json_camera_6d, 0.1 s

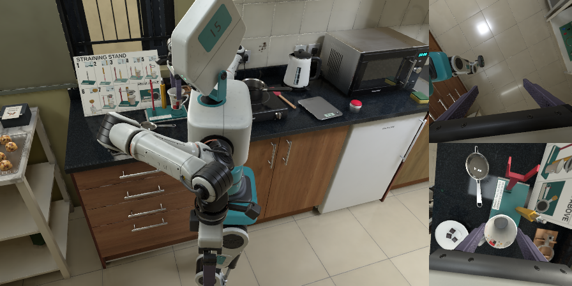R -201 -263 1645, -3 78 62, -38 -58 72, 83. L -11 276 747, -3 79 62, -2 62 -79, 128. Base. Camera 1850, 3 -79 -62
{"right": {"position": [-0.201, -0.263, 1.645], "rotation": [-0.925, 0.214, -0.314, -0.379, -0.583, 0.718], "gripper": 0.083}, "left": {"position": [-0.011, 0.276, 0.747], "rotation": [0.999, 0.037, 0.001, -0.022, 0.617, -0.787], "gripper": 0.128}, "base": [0.000, 0.000, 0.000]}

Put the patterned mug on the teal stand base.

{"right": {"position": [-0.202, -0.263, 1.644], "rotation": [-0.925, 0.214, -0.314, -0.379, -0.583, 0.718], "gripper": 0.079}, "left": {"position": [-0.011, 0.276, 0.747], "rotation": [0.999, 0.038, 0.001, -0.023, 0.617, -0.787], "gripper": 0.128}, "base": [0.000, 0.000, 0.000]}
